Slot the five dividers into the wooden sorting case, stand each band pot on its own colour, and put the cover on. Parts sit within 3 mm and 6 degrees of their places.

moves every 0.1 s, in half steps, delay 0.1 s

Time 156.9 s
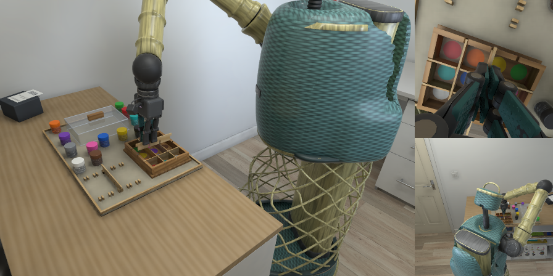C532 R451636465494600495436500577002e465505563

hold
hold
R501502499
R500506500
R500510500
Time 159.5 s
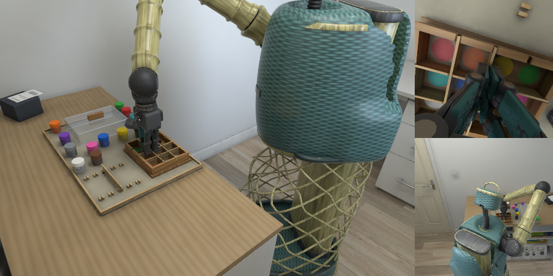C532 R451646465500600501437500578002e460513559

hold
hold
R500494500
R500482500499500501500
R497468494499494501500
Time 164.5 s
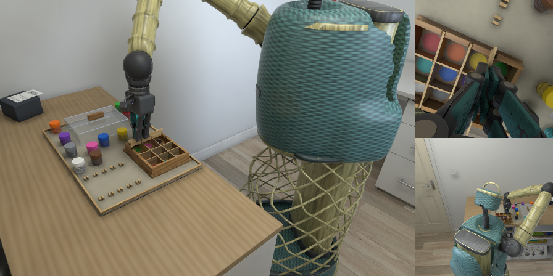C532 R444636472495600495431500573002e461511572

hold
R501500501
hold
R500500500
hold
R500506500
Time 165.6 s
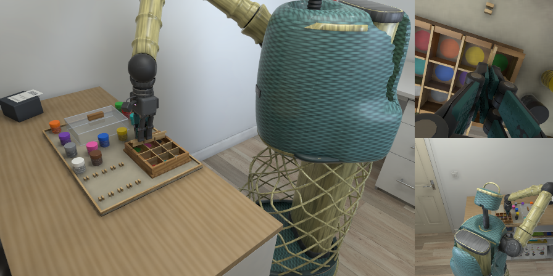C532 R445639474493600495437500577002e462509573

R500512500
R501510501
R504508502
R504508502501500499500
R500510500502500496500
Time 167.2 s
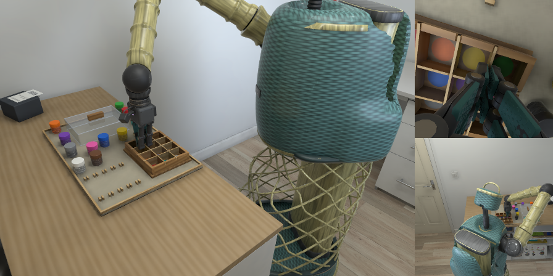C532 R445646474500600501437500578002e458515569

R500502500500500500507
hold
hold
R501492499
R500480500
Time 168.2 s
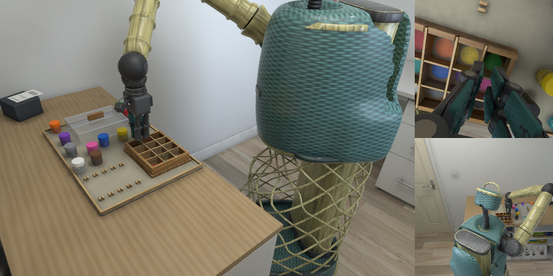C532 R441636475500600500437500578015e460512574

R405502534
R409506533500502500500
R413508529
R431516524
R460520515
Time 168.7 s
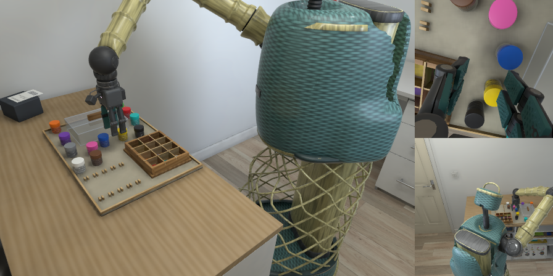C532 R416636484501600500438501579051e456521582

R484518506
hold
R499500499
hold
hold
R500514500
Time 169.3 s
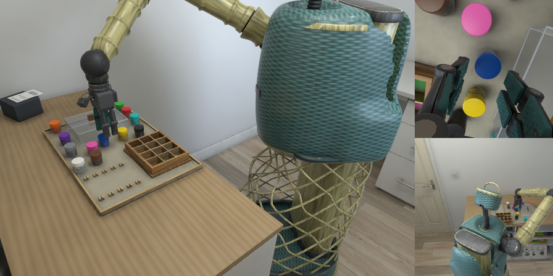C532 R411639486500600500438500579051e455524582

R499526499e496504490
R499526499e496506490
R500514500
hold
hold
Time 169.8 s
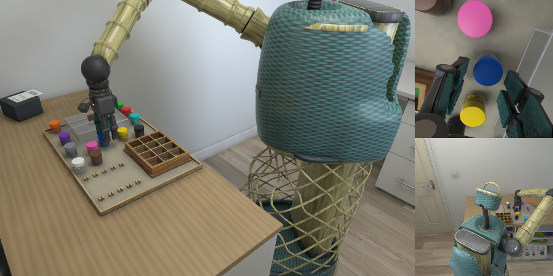C532 R410644486500600500438500579051e454525581

R500500500500500500479
hold
hold
hold
R501498499
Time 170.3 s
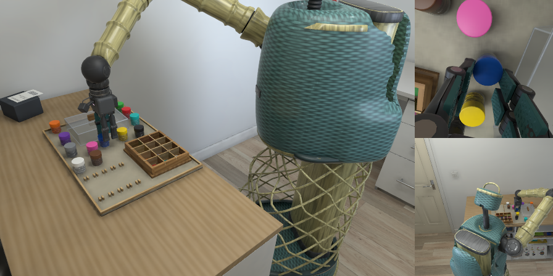C532 R410644486500600500438500579035e454525581

R504488496500500500491
R512474495
R533456489
R556448479
R578456470
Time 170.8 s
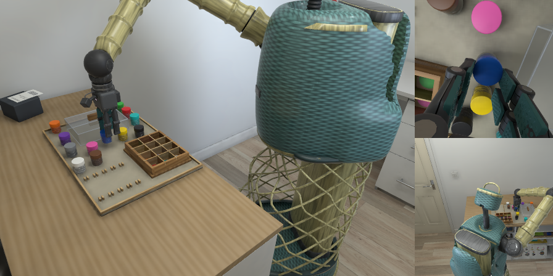C532 R415637484500600500438500579035e456522581

R591472467
R595484466500498500500
R597490464
R600496465
R597498464
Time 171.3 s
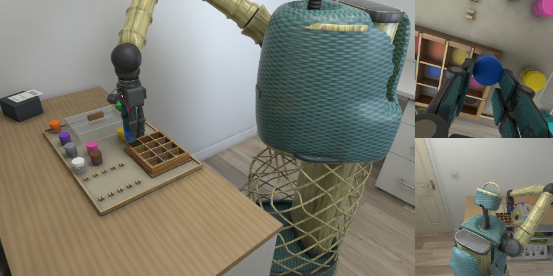C532 R440631475499600500438499578035e462511576

R593502466500498497500
R585504469
R562504477
R539504487
R519502494
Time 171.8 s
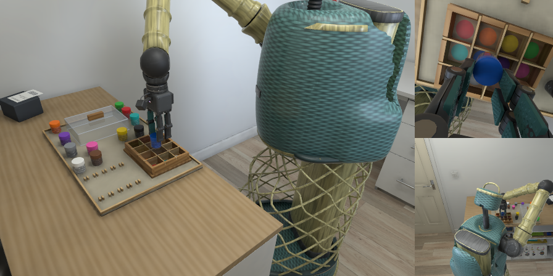C532 R461632468500600500437500578035e465504566

hold
hold
hold
R500510500
R500518500e498502489
R500526500
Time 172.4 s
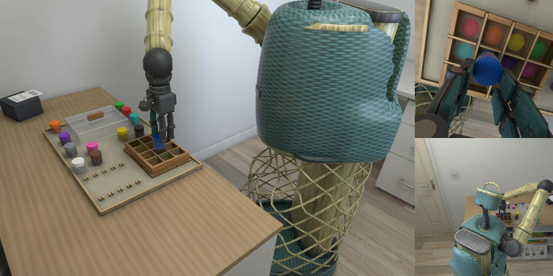C532 R462633467500600500437500578035e465505565

R499528499
R500530500
R500528500
R500520500
R500510500
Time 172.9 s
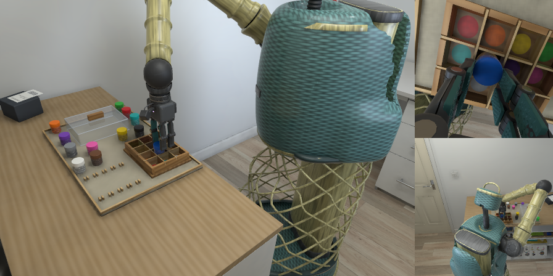C532 R462640467500600500437500578035e463507561

R500504500
hold
hold
R500502500500500500510
R500502500500500500508
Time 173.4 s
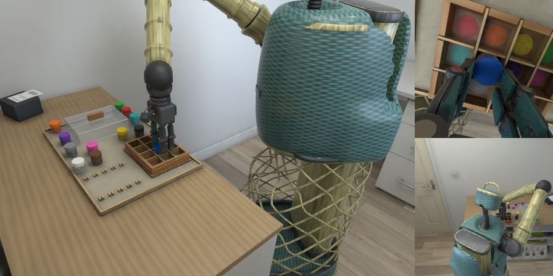C532 R462642467500600500437500578035e463508561

hold
hold
R501490499
R501476499
R498458504
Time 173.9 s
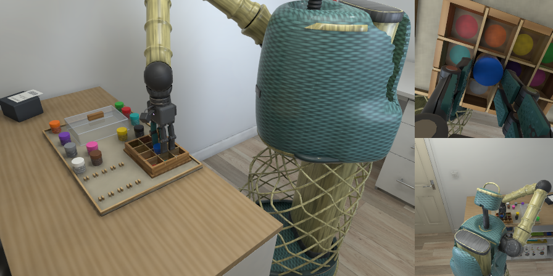C532 R462641467500600500437500578043e463508561

R494440511
R480444534500498500508
R461470564
R447494588500498500500
R444502593
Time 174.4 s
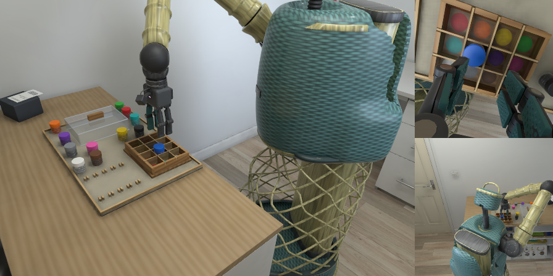C532 R458629475500600500436500577051e466504574

R447502593503498500500
R448500592503498500500
R445502592500498500500
R444502593500498500500
R445504592501496501500
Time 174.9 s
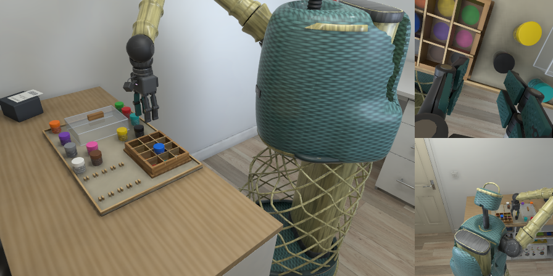C532 R443630500500600499435501576051e468508599

R445506589
R445512589503498500500
R445518592
R447522588500498500500
R450528582
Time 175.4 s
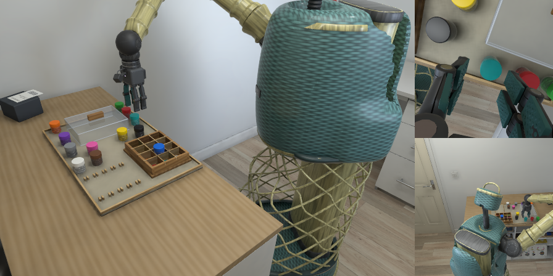C532 R428633525500600500433500574051e473516620

R461528564501498501500
R474524542
R487514522
R495504507
hold
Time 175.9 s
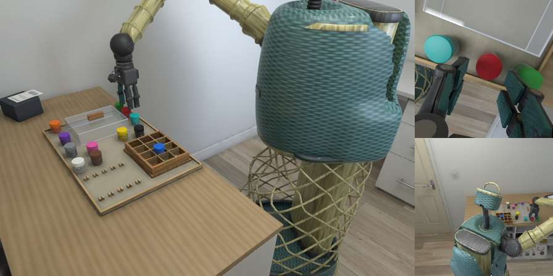C532 R419639540500600499432501573051e474522629

hold
R500500500
R500508500
R501520499
R500524497
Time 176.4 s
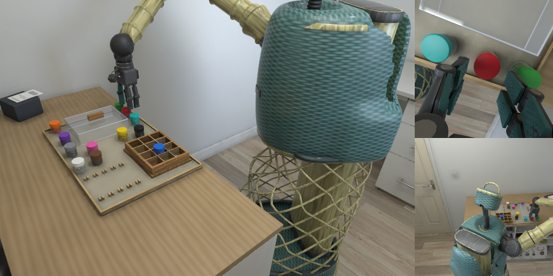C532 R419640540500600500432500573051e474522629

R499518499
R500508500
hold
hold
R501500499500500500479
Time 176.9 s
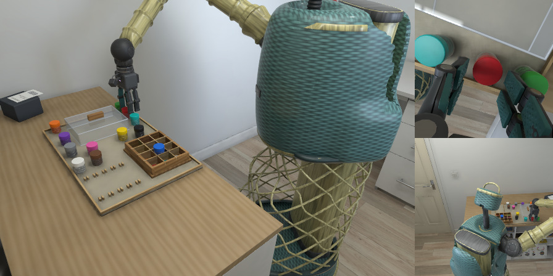C532 R419644540500600500432500573051e473524628

hold
hold
hold
R499496499
R500482500
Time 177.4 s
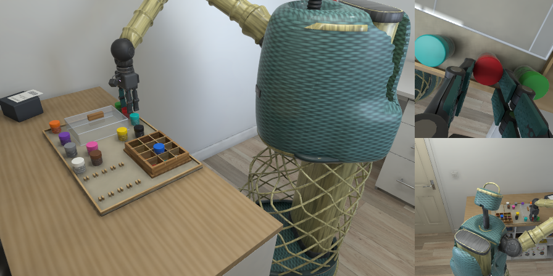C532 R419644540500600500432500573036e473524628

R502466496500498500490
R511444477500494500500
R521430454500490500500
R534438427501484499500
R543460408501478499500
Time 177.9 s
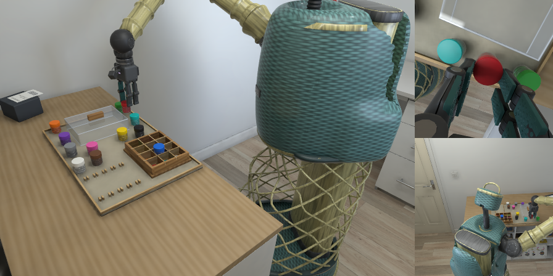C532 R421633535500600500429500571035e475519627

R545476398500476500500
R546484395500476500500
R547490396500474500500
R548494395499474499500
R548496395499476499500
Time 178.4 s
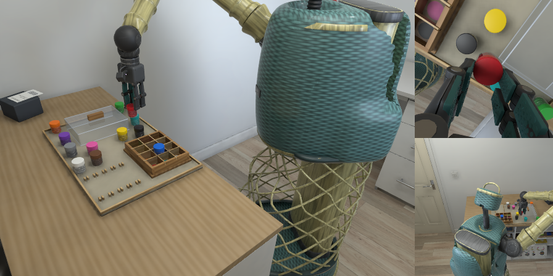C532 R433626509500600501415499553035e469512609

R547498396499476499500
R547498396497474500500
R547500396497474500500
R547502396500476500500
R547504396500476500500
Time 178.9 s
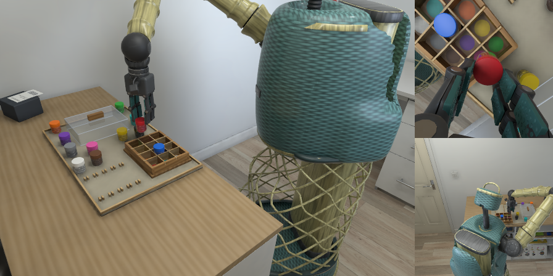C532 R446625481500600500405500532035e463511586

R545506398499476501500
R543510408497478500500e489508413
R532514431499484499500
R519516459499490499500
R507510483
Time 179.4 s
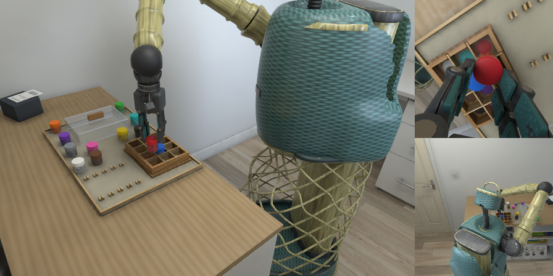C532 R457627456500600501401500513035e459513562

hold
hold
R501500499
hold
hold
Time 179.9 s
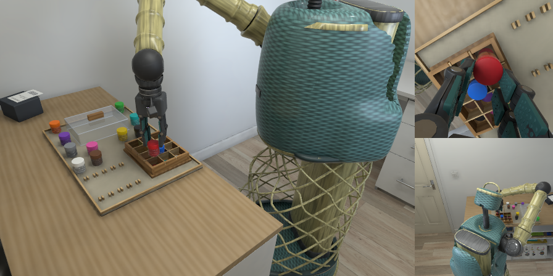C532 R458629454500600500401500511035e459514560

R500514500
R500530500
R501540499
R501540499
R501536501
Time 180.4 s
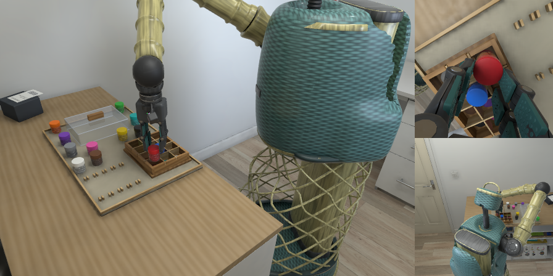C532 R458634454501600500401501511035e457517558

R500532500
R500522500
R500512500
hold
hold
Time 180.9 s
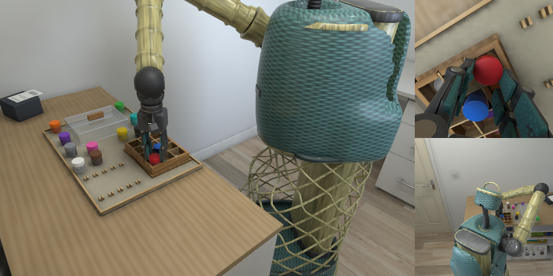C532 R458641454501600500401500511035e456520556

hold
R500500500500500500510
R501500499500500500507
hold
hold
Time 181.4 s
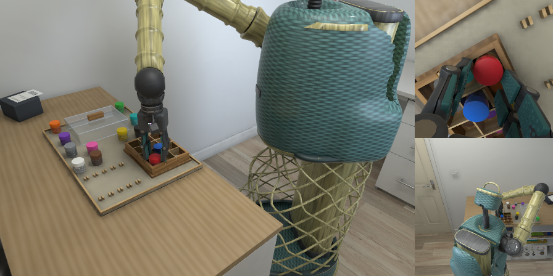C532 R458642454500600500401500511042e456520556

R500498500
R500484500
R497468503500498500500
R485448508500494500500
R466438517500490500508
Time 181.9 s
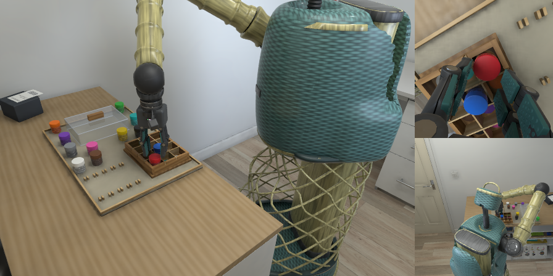C532 R458637454500600500400500510043e456519557

R439446531500482500500
R417464542500474500500
R405480547500470500500
R404488548501468501500
R404492548501468501500
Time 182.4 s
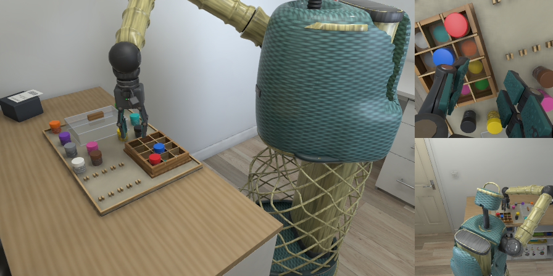C532 R438626464501600499401500488051e455520572

R404492548501470501500
R404496548501470501500
R404496548501470501500
R405498547500468500500
R404500548501468501500
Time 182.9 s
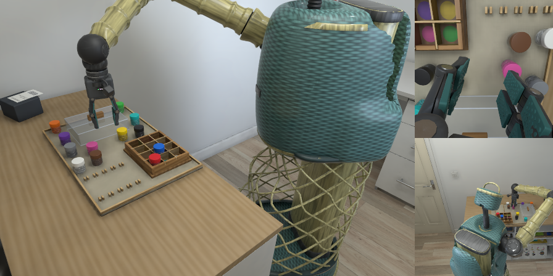C532 R412625477500600500408500460051e452529584

R404502548501470501500
R402502547501470501500
R404504546501468501500
R405506547500468503500
R404510548500470503500
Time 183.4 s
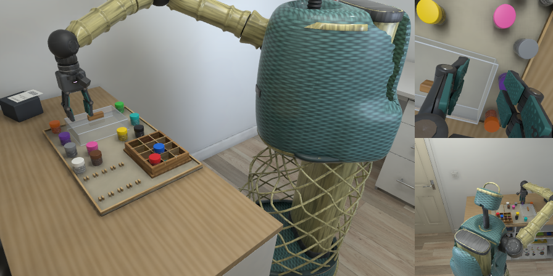C532 R386625490501600500424501435051e449539588

R404512548500470503500
R407520546501470501500
R408524544501470501500
R413534540501472501500
R424540535500476503500
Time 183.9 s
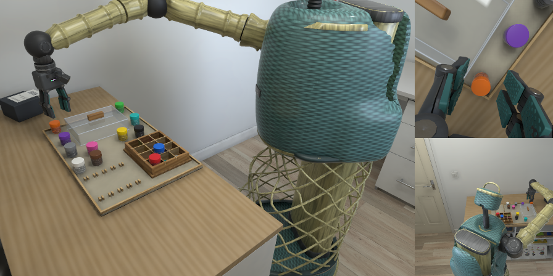C532 R361630503501600500445500417051e446551587

R446538524500484503500
R469528514500490503500
R489516502
hold
hold
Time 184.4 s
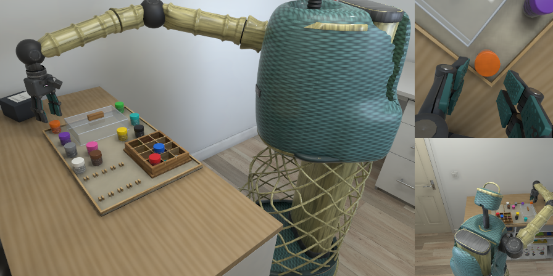C532 R351638508500600499455500411051e443560582

hold
R503512500
R504524502
R503526500
R501520499
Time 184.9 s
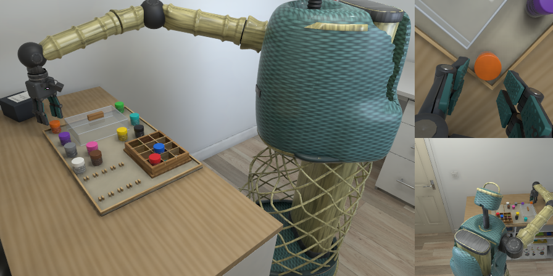C532 R351641508500600500454500411051e443560583

R501514499
hold
hold
R500500500500500500480
hold
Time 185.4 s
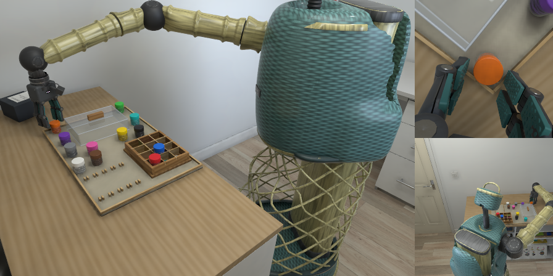C532 R351644508500600500454500411051e443562583

hold
hold
R501496499
R501484499
R500466500500500500490
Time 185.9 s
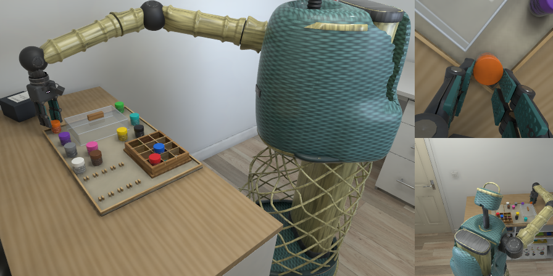C532 R351643508500600500454500411036e443562583

R501438499
R509422495
R542440478501496499500
R579472459501490499500e514456522
R595490450500488500500
